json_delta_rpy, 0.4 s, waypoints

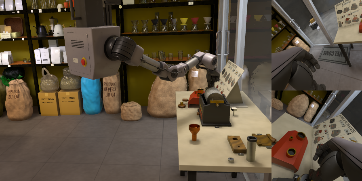R 744 -253 169, 0 0 -100, 93 36 0, 26, tips 18 30 123, 23 71 125, 5 71 125, -11 40 66, -27 38 60. L 497 410 346, 0 -1 -100, -100 0 0, 40, tips 15 -19 124, 23 -74 125, 5 -75 126, -13 -75 122, -34 -75 109. Base. Camera -787 -1245 662, 63 73 -27, 75 -67 -5

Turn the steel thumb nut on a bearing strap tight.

{"right": {"position": {"x": -39.4, "y": -3.0, "z": -3.4}, "rotation": {"roll": 0.2, "pitch": -0.2, "yaw": 26.3}, "grip": 0.35, "thumb": {"thumb_x": -5.6, "thumb_y": -8.6, "thumb_z": 1.0}, "index": {"index_x": 0.2, "index_y": 0.0, "index_z": 0.0}, "middle": {"middle_x": 0.0, "middle_y": 0.1, "middle_z": 0.0}, "ring": {"ring_x": -0.2, "ring_y": 0.4, "ring_z": -0.3}, "little": {"little_x": -0.3, "little_y": -0.1, "little_z": 0.1}}, "left": {"position": {"x": -1.3, "y": -0.2, "z": -1.3}, "rotation": {"roll": 0.0, "pitch": 0.1, "yaw": 0.2}, "thumb": {"thumb_x": 0.0, "thumb_y": 0.6, "thumb_z": 0.1}, "index": {"index_x": -0.2, "index_y": -1.1, "index_z": 0.2}, "middle": {"middle_x": 0.0, "middle_y": -0.6, "middle_z": 0.3}, "ring": {"ring_x": -0.3, "ring_y": 0.0, "ring_z": 0.0}, "little": {"little_x": 0.1, "little_y": -0.2, "little_z": 0.0}}, "base": {"forward": 0.2, "left": 0.3, "turn_left": 0.0}}
